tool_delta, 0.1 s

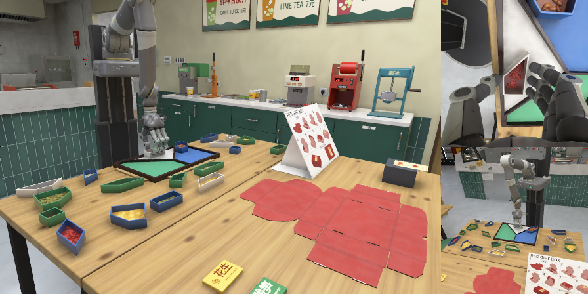R -321 397 1315, 4 100 -2, 80 -4 -59, 55, tips 0 -40 176, 30 38 178, 0 38 179, -30 38 178. Base. Camera 448, 1 28 96, 100 -2 0

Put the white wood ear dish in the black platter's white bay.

R500500497500500500501t500500500i500500500m500500500r500500500 B500500500
